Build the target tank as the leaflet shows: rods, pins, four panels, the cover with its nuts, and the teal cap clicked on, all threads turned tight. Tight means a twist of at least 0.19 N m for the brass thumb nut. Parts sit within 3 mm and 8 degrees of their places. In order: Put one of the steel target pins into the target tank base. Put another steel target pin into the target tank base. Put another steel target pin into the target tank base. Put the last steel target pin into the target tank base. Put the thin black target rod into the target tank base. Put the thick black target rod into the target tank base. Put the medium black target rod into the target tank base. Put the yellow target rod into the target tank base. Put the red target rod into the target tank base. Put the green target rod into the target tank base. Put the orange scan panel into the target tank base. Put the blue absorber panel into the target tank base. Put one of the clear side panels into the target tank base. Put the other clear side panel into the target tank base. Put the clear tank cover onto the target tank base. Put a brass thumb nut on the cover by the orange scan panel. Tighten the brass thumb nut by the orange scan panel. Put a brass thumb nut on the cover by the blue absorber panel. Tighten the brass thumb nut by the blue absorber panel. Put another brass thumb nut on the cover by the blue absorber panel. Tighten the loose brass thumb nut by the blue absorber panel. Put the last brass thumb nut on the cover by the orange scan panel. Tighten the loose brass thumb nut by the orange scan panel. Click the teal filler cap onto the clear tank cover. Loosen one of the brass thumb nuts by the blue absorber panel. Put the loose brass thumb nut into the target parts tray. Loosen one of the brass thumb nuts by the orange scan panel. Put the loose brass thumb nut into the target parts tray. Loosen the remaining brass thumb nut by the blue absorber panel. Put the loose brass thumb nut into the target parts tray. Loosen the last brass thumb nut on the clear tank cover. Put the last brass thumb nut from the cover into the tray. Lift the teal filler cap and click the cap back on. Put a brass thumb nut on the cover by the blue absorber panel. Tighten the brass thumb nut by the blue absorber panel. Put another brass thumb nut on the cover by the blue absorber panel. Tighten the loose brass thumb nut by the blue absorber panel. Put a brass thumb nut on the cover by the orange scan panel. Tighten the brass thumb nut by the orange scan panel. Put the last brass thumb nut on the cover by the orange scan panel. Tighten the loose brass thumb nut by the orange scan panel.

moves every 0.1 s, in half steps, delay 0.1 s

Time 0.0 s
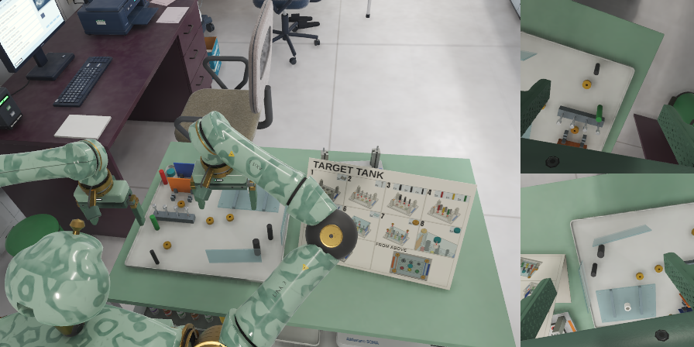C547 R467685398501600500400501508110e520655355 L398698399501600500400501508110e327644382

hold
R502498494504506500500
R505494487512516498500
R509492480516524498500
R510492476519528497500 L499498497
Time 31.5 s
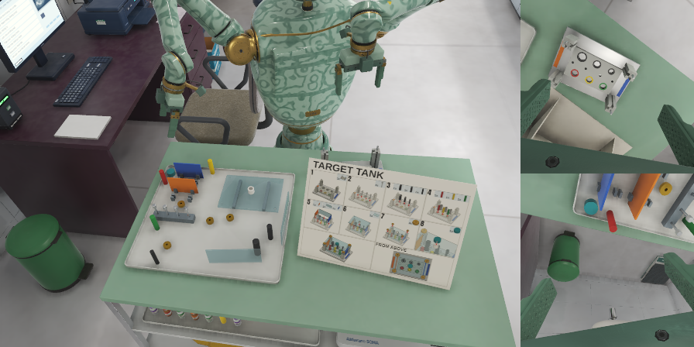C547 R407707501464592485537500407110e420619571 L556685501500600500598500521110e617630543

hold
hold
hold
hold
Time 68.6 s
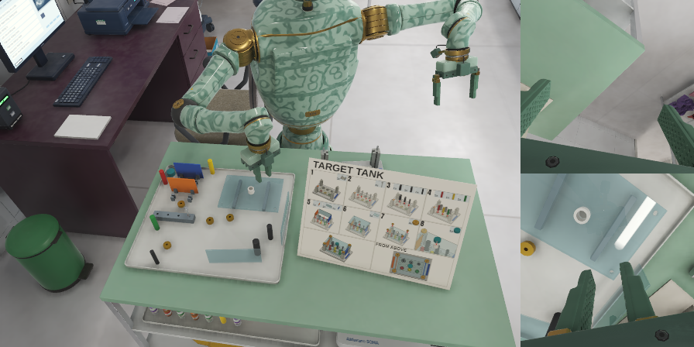C547 R481735463500600500580500560026e424698504 L637710511508592462598500521110e663675597

R391500475e453498539
R394498474e461498536
R395498475
R395500477
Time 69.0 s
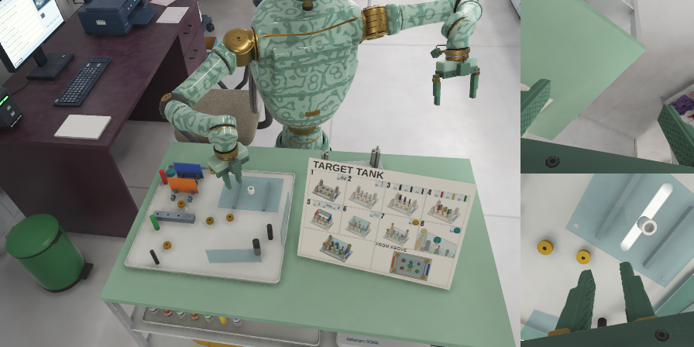C547 R458735457500600500580500560026e414698512 L637710511508592462598500521110e663675597

R395500477497500501500
R399500477
R405504479
R421520481
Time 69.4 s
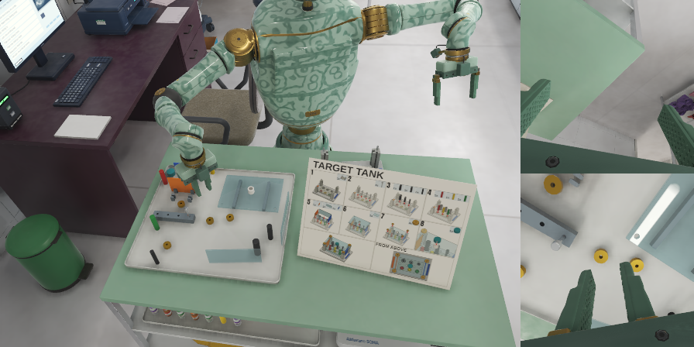C547 R435735452500600500580500560026e409697518 L637710511508592462598500521110e663675597

R439538485
R465544491
R486536496
R498520499
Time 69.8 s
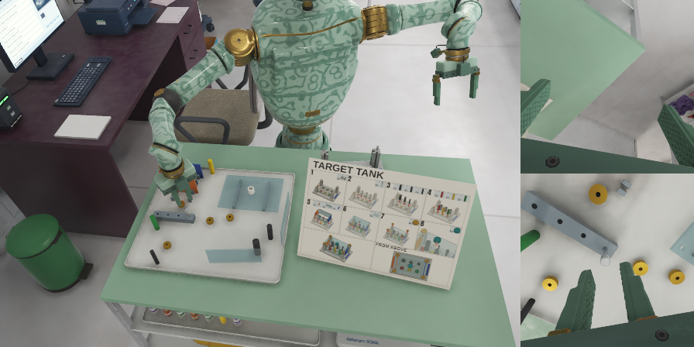C547 R422742449500600501580500560026e408699519 L637710511508592462598500521110e663675597

R500506500
hold
hold
R502510501
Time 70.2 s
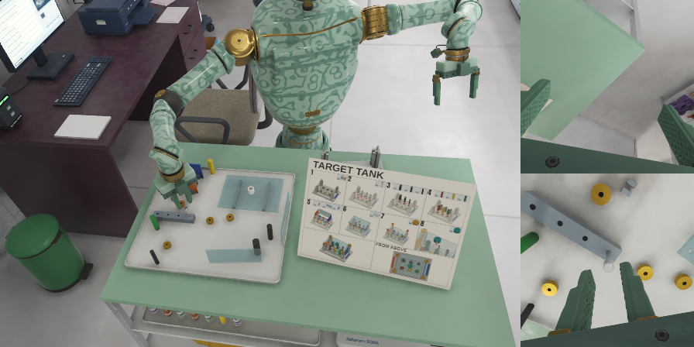C547 R421745449500600500580500560026e408700519 L637710511508592462598500521110e663675597

R502522501
R502528501
R500526500
R500520500e506518502
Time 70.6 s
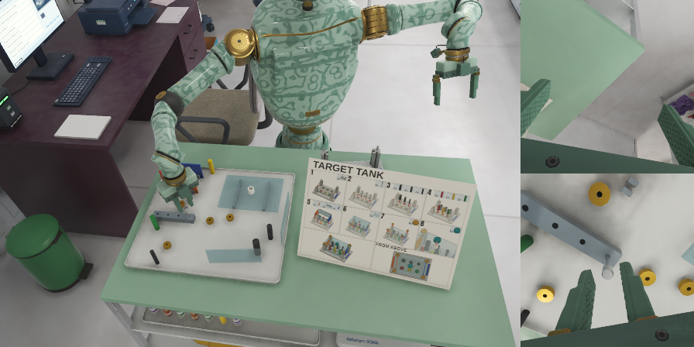C547 R421749449500600500580500560026e408701520 L637710511508592462598500521110e663675597

R500514500e504514502
hold
R500500500
hold
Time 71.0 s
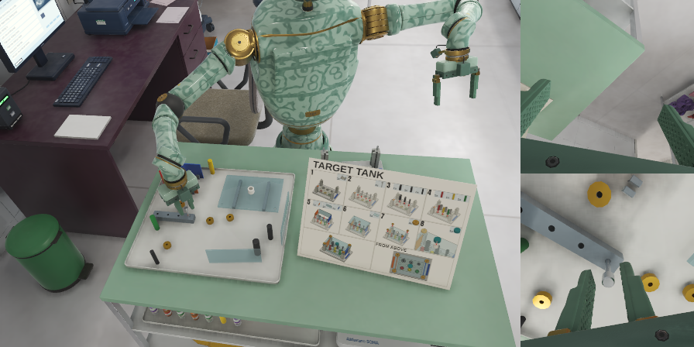C547 R421752449500600500580500560026e409704520 L637710511508592462598500521110e663675597

R500498500500500500473
hold
hold
hold
R499492502
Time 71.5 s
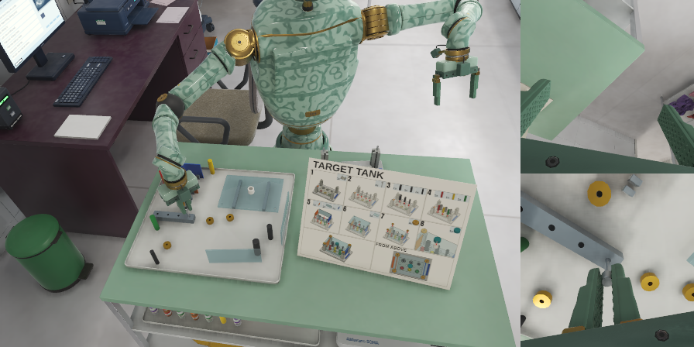C547 R421752449500600500580500560010e409704520 L637710511508592462598500521110e663675597

R499476502
R499456502
R501438503
R501420503
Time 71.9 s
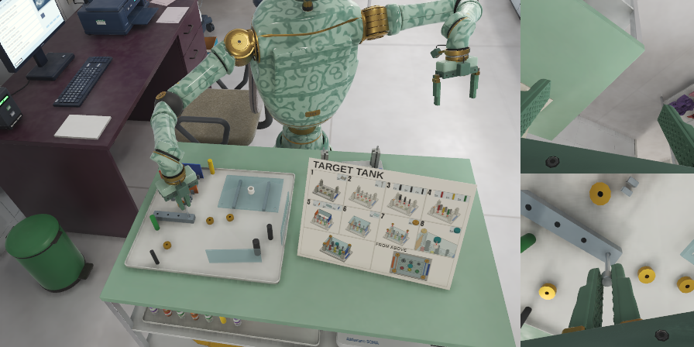C547 R421745449500600500580500560010e409702520 L637710511508592462598500521110e663675597

R501408503501500498500
R513410505
R534426512
R557448520
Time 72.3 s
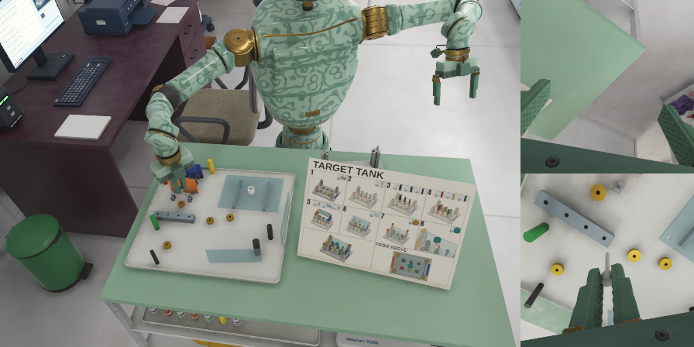C547 R423727450500600500580500560010e408694518 L637710511508592462598500521110e663675597

R576474526
R591492530
R600500532
R605500534
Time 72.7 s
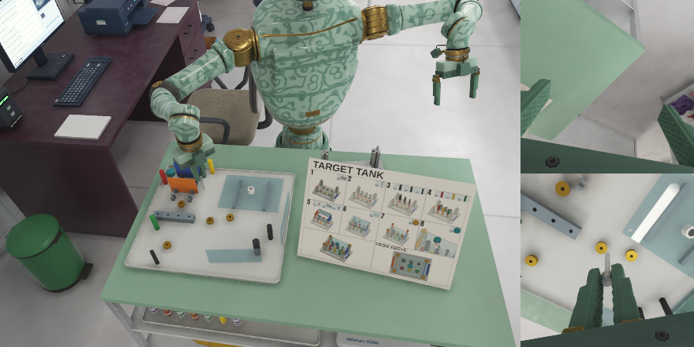C547 R440722455499600499580501560010e408690517 L637710511508592462598500521110e663675597

R609500536503500499500
R607500535e530502469
R607502535e536502466
R605502534e545500461
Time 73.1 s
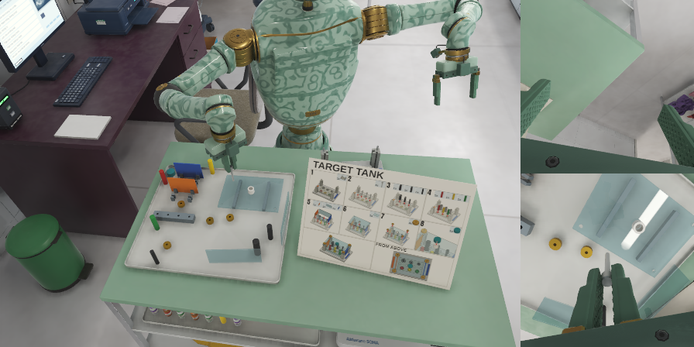C547 R463722462499600500580501560010e413689511 L637710511508592462598500521110e663675597

R605500534
R606500532
R605498529
R606498528e571494456
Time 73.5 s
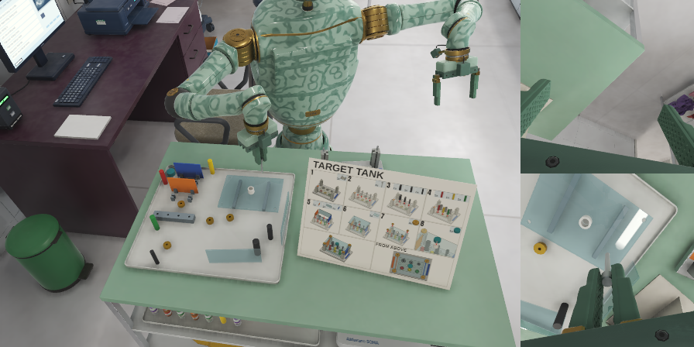C547 R485722469499600500580501560010e423688503 L637710511508592462598500521110e663675597

R606500528e578498459
R606500526e583496464
R608498522500500500500e588492466
R605498519e591494471
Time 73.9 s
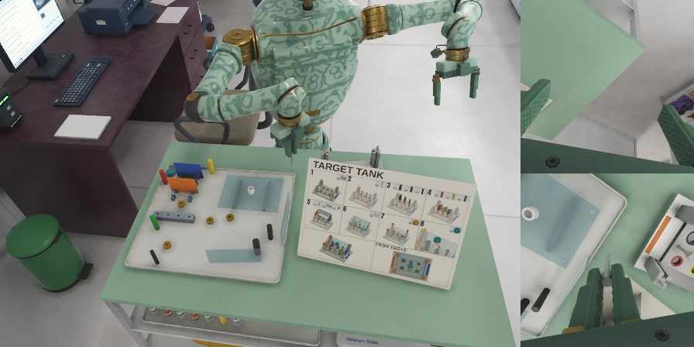C547 R508722474499600500580501560010e440686494 L637710511508592462598500521110e663675597

R606500517e596494478
R607498515501500498500e598494485
R608498516e602496491
R607500513e600498499
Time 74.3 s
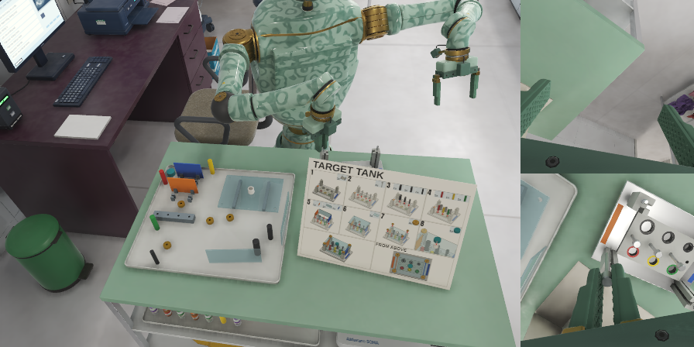C547 R532722478498600500580501560010e461684489 L637710511508592462598500521110e663675597

R607500509e603498507
R607498509e605498514
R605498508e602498522
R595506506e597502526
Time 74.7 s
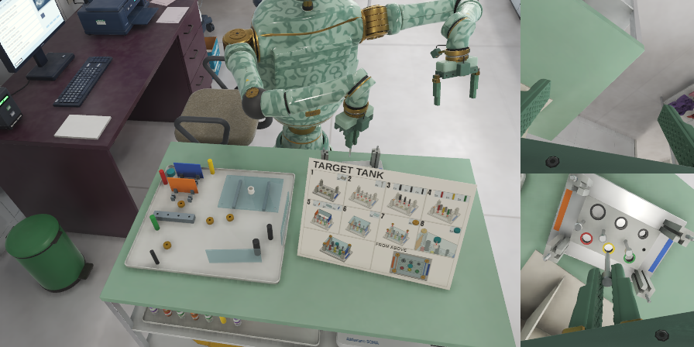C547 R555722480498600500580501560010e483683491 L637710511508592462598500521110e663675597

R581518504e581512530
R558534503e557526524
R530552500
R512568498
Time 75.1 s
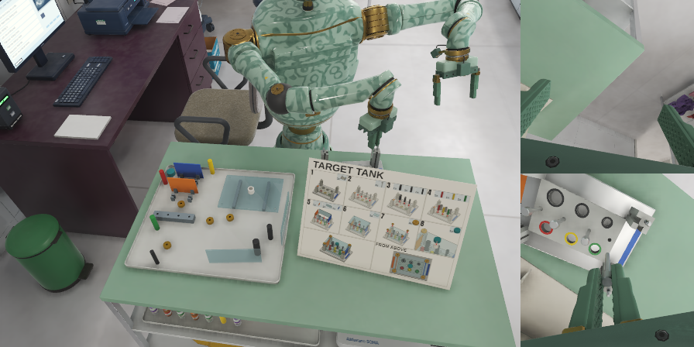C547 R570727481498600500580502560010e501685497 L637710511508592462598500521110e663675597

R501568498
R498560499
R498546499500500500500
R500530500
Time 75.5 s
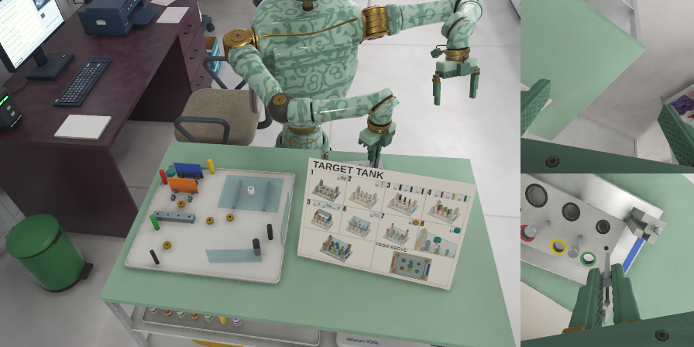C547 R571741481499600500580501560010e502695498 L637710511508592462598500521110e663675597

R500512500
hold
hold
R497506501498500499500
R497512503496500500500
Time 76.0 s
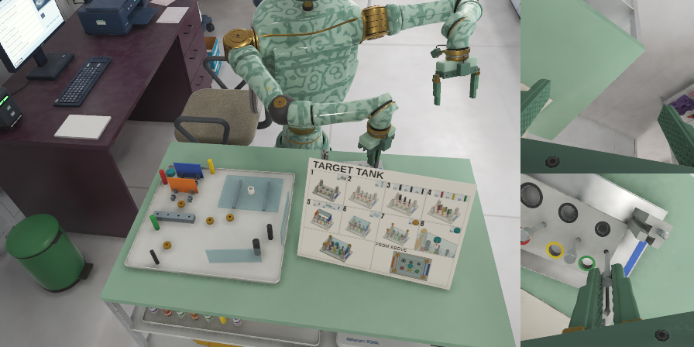C547 R571743481499600500580501560010e502697499 L637710511508592462598500521110e663675597

R497514503
R497510501498500499500
R498506499
hold
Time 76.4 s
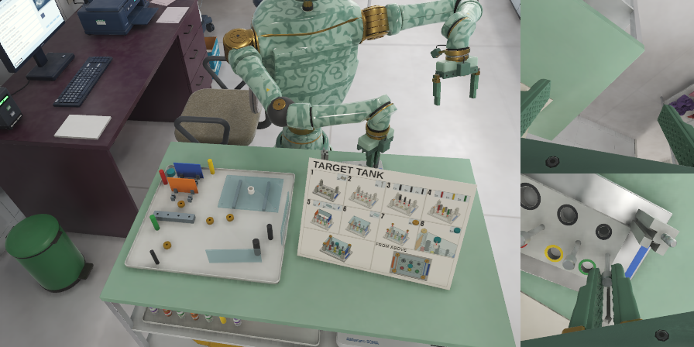C547 R570746481499600497580503560010e501699499 L637710511508592462598500521110e663675597

hold
hold
R499502502
R500506500
R500508500
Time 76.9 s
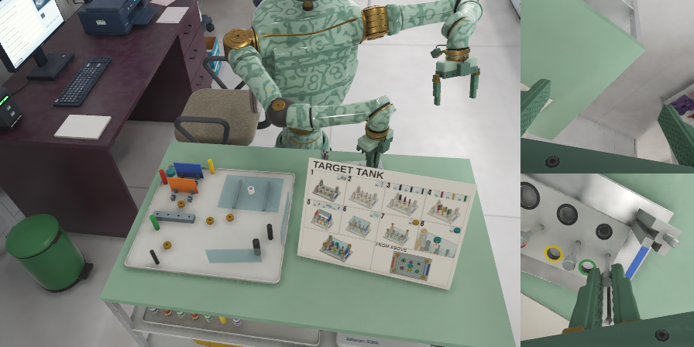C547 R570747481499600497580502560010e501699499 L637710511508592462598500521110e663675597

R499506502500500500510
R499504502500500500508
hold
hold
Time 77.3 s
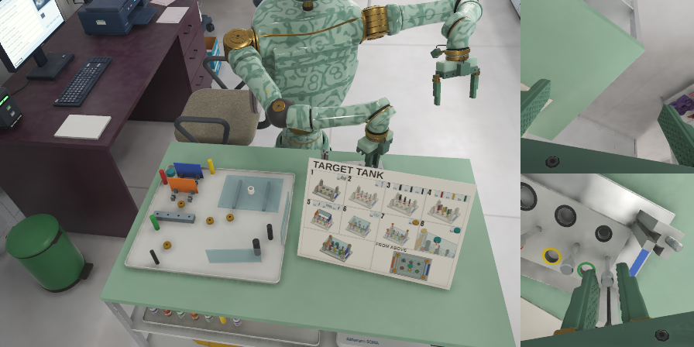C547 R570748481499600498580502560018e501700499 L637710511508592462598500521110e663675597

R500496500
R500482500
R499468502
R499456502
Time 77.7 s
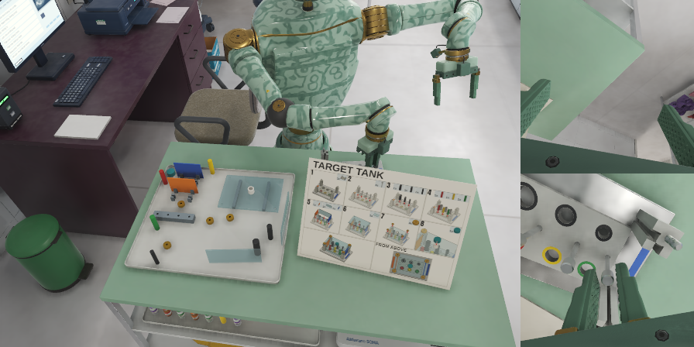C547 R571747481499600498580502560018e501700499 L637710511508592462598500521110e663675597

R497446501500500500508
R496434498498502499500
R491430496496506498500e491464492
R472442488495508496500e472472484
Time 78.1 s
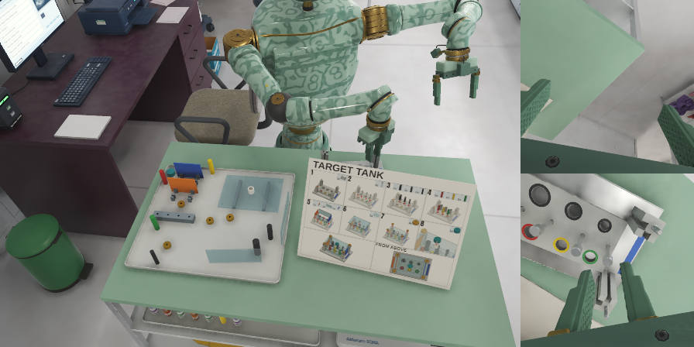C547 R570736481499600497580502560026e500692497 L637710511508592462598500521110e663675597

R450458479495510496500e445480476
R426480469494510498500e424494474
R414492463493510497500
R406500460493512495500
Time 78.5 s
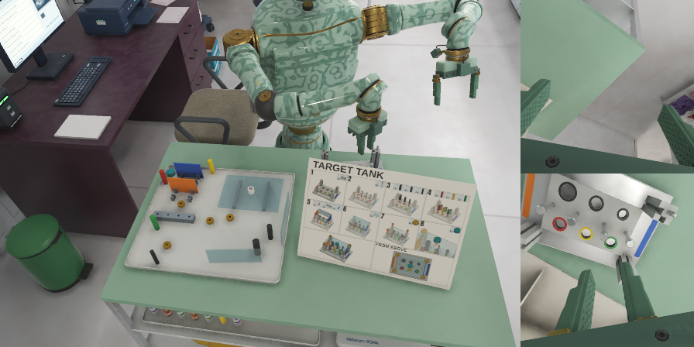C547 R561726477502600493584502554026e490688493 L637710511508592462598500521110e663675597

R402500458493514495500
R403500457493512497500e409514494
R403500457493512497500e410516501
R402502458493512497500e413514506
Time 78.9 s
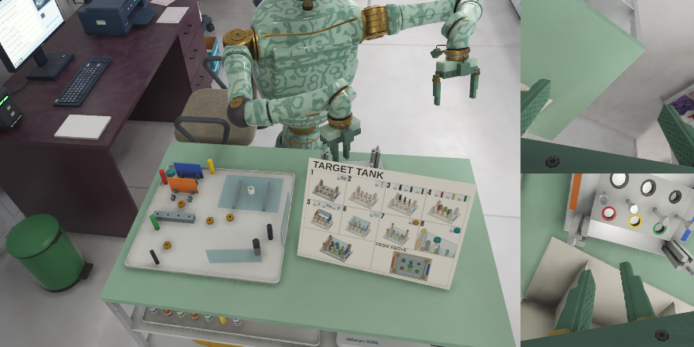C547 R540726468505599487589502546026e469690489 L637710511508592462598500521110e663675597

R404500459493512497500e417512510
R404500459492512499500e421512516
R403498457492512499500e424512520
R403498457492512499500
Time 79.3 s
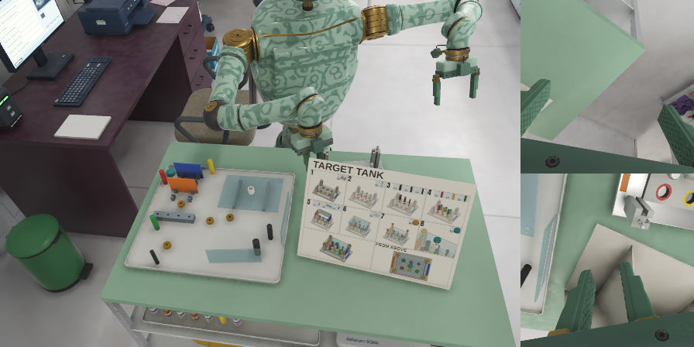C547 R520726458506598480593502538026e451693492 L637710511508592462598500521110e663675597

R404500459493514497500
R404498459490514498500
R404498459490512498500
R404498459490512498500
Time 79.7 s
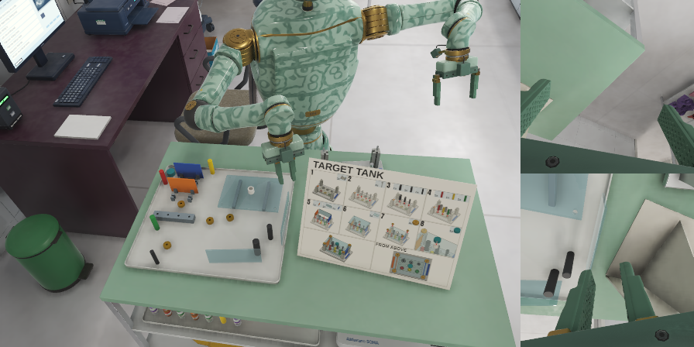C547 R499726449506596474596502529026e435695497 L637710511508592462598500521110e663675597

R404500459492512499500e452514532
R403498457492512499500
R403498457490512498500
R402498458489514500500
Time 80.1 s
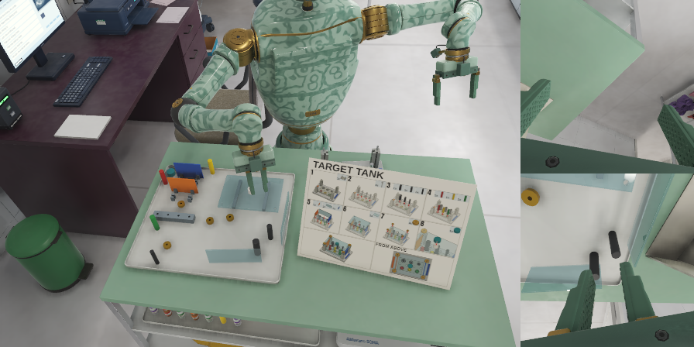C547 R478726440505594468598501520026e425698504 L637710511508592462598500521110e663675597

R402498458489512500500
R404498459490512498500
R404498459490512498500
R402496458489512500500
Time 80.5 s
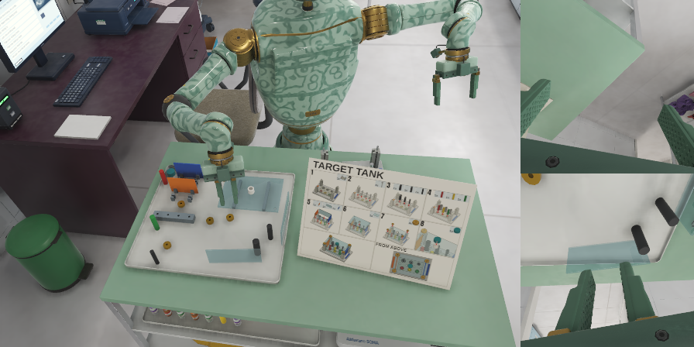C547 R457726431503592461599501511026e417698510 L637710511508592462598500521110e663675597

R402498458491514501500
R404498459491514501500
R406496460489512500500
R404496459488512502500
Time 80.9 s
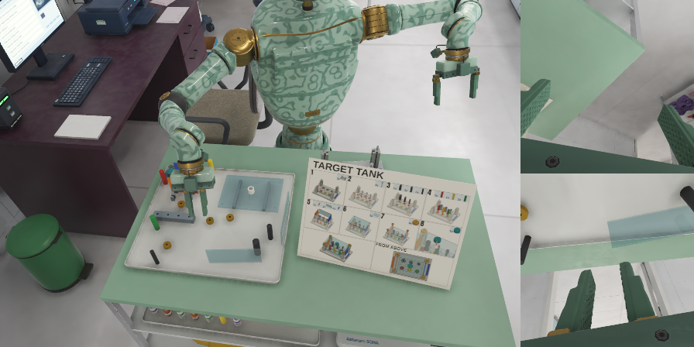C547 R436726422500589455600501501026e414697512 L637710511508592462598500521110e663675597

R404498459488512502500
R404498459491512501500
R410500462491512501500
R424512465490512502500
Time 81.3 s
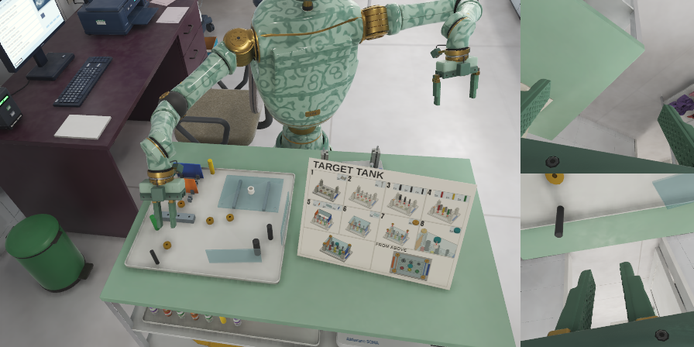C547 R415726413496586449600501493026e415696511 L637710511508592462598500521110e663675597

R440528472490510502500
R464548482493508501500
R484562491496506500500
R497558497497504501500
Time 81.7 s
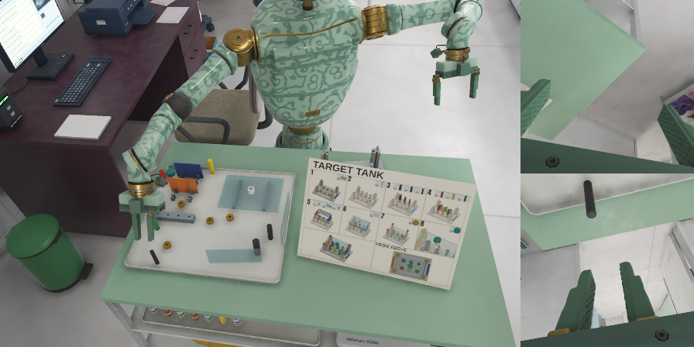C547 R402732407492583445599501486026e418696508 L637710511508592462598500521110e663675597

R503540499
R502520501
hold
hold
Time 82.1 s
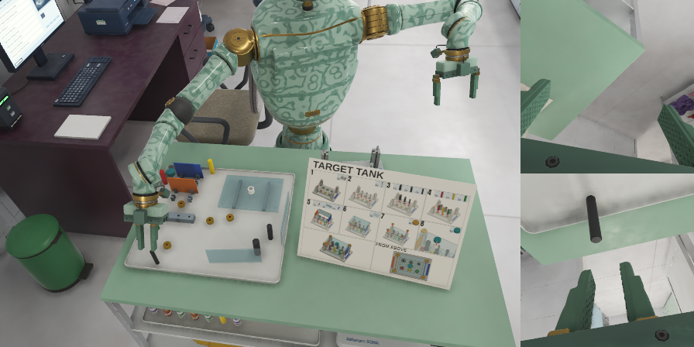C547 R402741407490583444599501484026e419700508 L637710511508592462598500521110e663675597

hold
hold
hold
R502498501
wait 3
R499512508
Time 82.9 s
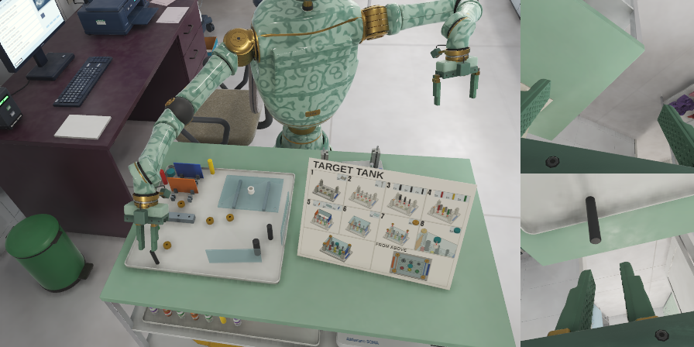C547 R402741407490583444599501485026e419700509 L637710511508592462598500521110e663675597

R496526514502500501500
R496534516
R496536514503500499500
R498534510
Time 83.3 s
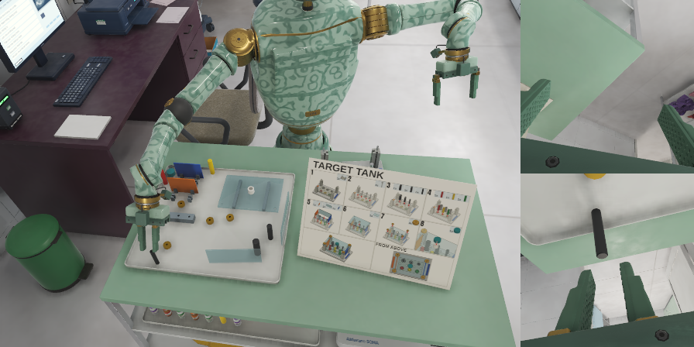C547 R401746409490583445599502485026e418702511 L637710511508592462598500521110e663675597

R501528503
R500522500
R500514500
R499506502
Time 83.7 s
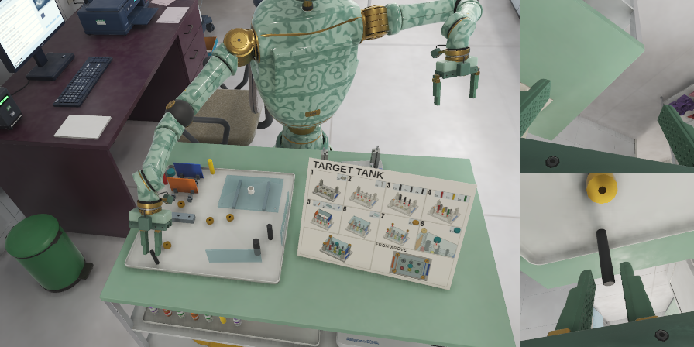C547 R401752410490584446599501485026e418705511 L637710511508592462598500521110e663675597

hold
hold
R500500500500500500473
hold
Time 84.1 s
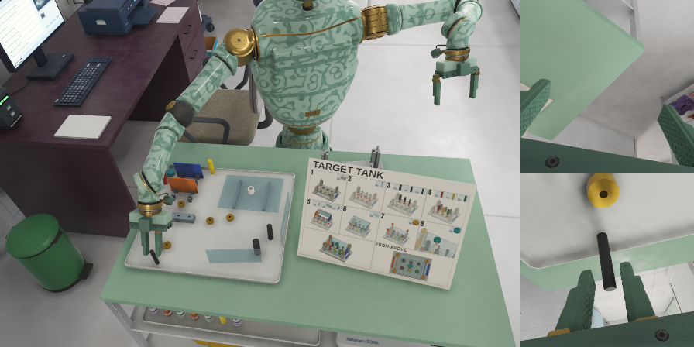C547 R401753410490584446599501485026e418705511 L637710511508592462598500521110e663675597

hold
R499498502
R499496502
R499484502
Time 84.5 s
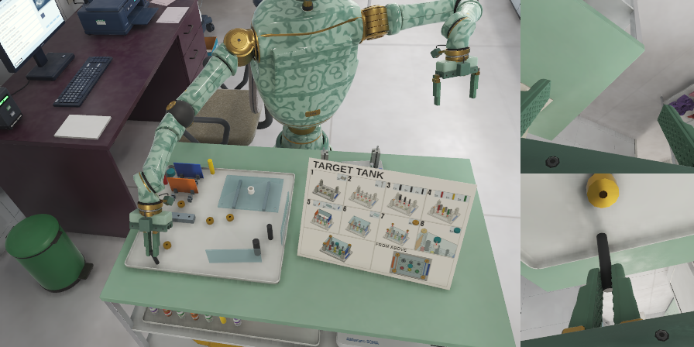C547 R401753410490584446599501485010e418705511 L637710511508592462598500521110e663675597

R500466500
R502440501
R501420503
R501410503502498501500
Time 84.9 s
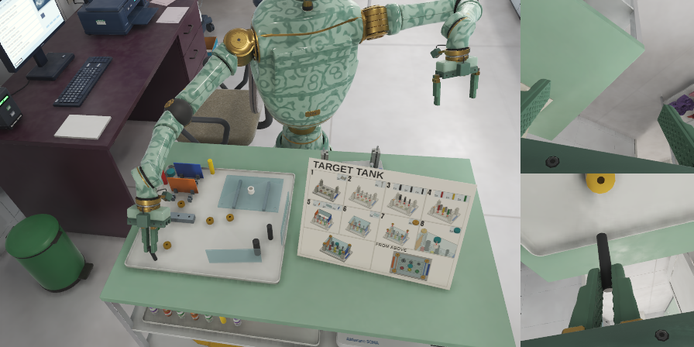C547 R401746410490583446599501484010e417703511 L637710511508592462598500521110e663675597

R505414504502496501500
R523430512500494500500
R543448521500492500500e477486518
R563472531500488500500
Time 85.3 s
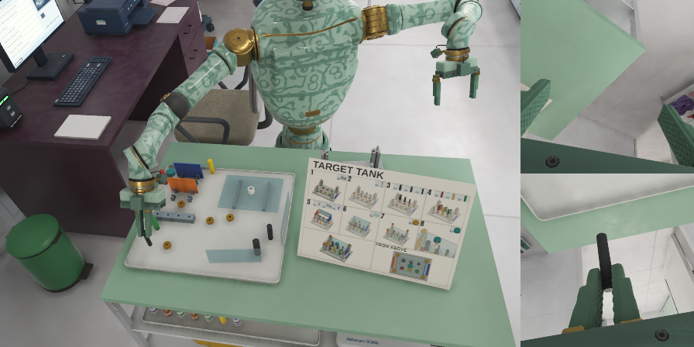C547 R403729411491584446599502487010e415697511 L637710511508592462598500521110e663675597

R578490537501486498500
R589500542501486498500
R594502544503486499500
R598502546503484499500
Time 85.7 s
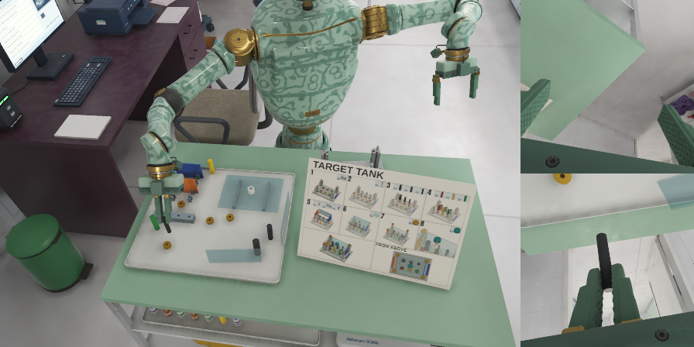C547 R419725418496583445600502495010e409697518 L637710511508592462598500521110e663675597

R597502548503484499500
R596502545501484498500
R594502544501486498500
R596502545501486498500
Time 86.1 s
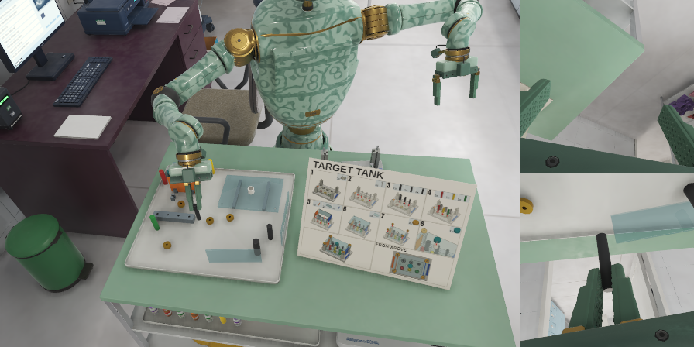C547 R439725428502583445600502506010e407698521 L637710511508592462598500521110e663675597

R597502548503484499500
R595502547503484499500
R596502545501486498500
R596502545501486498500
